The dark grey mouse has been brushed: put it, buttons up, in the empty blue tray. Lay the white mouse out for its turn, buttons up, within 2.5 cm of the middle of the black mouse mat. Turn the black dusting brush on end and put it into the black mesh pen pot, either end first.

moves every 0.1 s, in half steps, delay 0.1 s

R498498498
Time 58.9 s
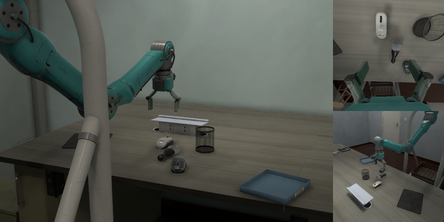C513 R497602681500600500594500466096

R499498494502500498500
R503500486505498497500
R508508473510496494500
R512514455512492492500
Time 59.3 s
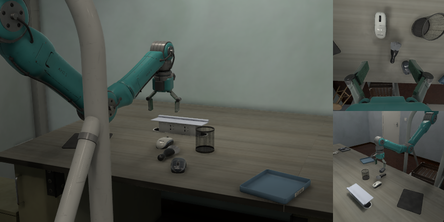C513 R498603679502600503595499467096

R517522438511490494500
R522530427509488496500
R524534419505486497500
R522536417502486500500
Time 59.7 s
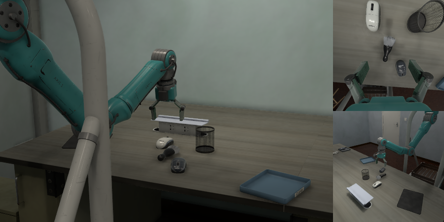C513 R502609665505599511597497475096

R522540417500486502500
R522542417500486502500
R521542423500488502500
R519540432500488502500
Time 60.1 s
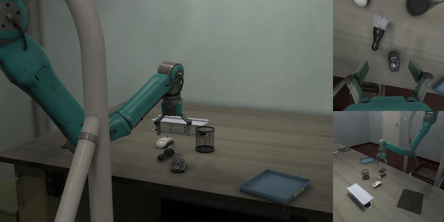C513 R507618647503599512599499486096

R513532448500490502500
R508522463
R504510480500498500500
R502502492
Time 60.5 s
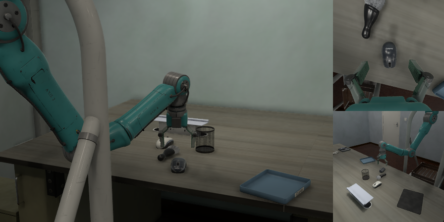C513 R510625637501599512600500492096

hold
hold
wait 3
R496494499
hold
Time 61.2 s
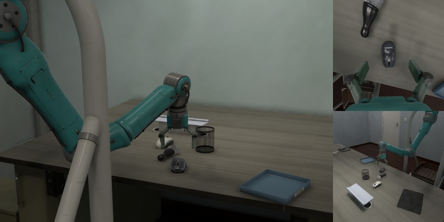C513 R510625637501599512600500492096

hold
R500500498
R500508498
R500520498500500500485
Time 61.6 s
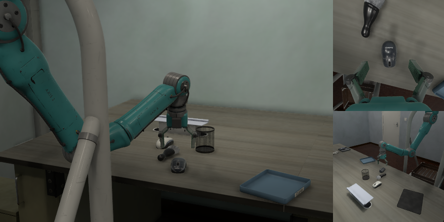C513 R510625637501599512600500492096

R500536498
R502548498
R500546498
R500538498
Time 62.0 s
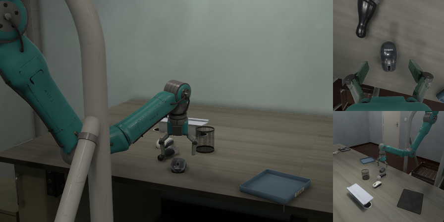C513 R510633637501599512600500492096

R500526500
R498514500500500500460
R498504498500500498460
R498500498500500498460
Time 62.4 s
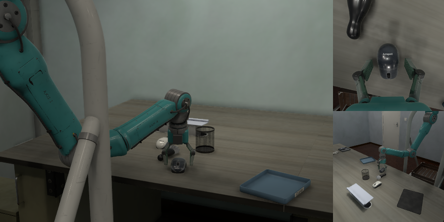C513 R511640637501599512600500492074

R498498500500500500460
R500498500500500500490
R500498498500500500490
R498498498500500500490
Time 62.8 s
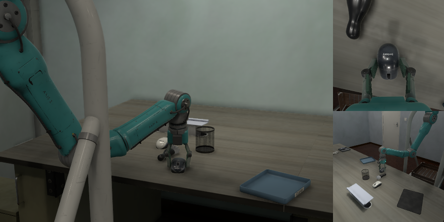C513 R511640637501599512600500492055

hold
hold
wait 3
R500490500
R500478498
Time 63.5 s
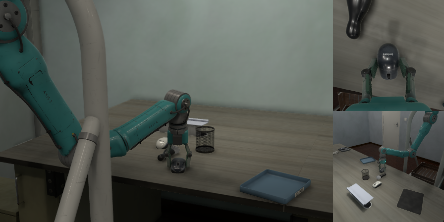C513 R510640637501599512600500492055

R498458498
R499446496
R499452496
R498466498
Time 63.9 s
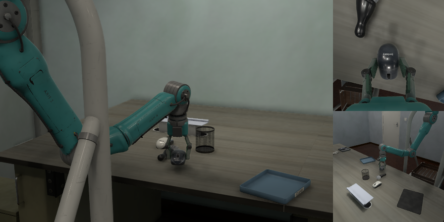C513 R510631636501599512600500492055

R500480498
hold
hold
R498498500
R500496498
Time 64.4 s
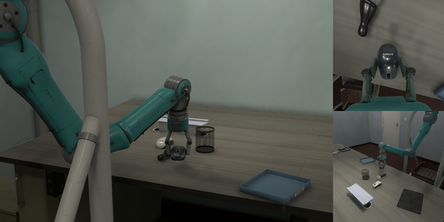C513 R511628636501599512600500492055

R510494492
R526490483
R545488471
R564486459
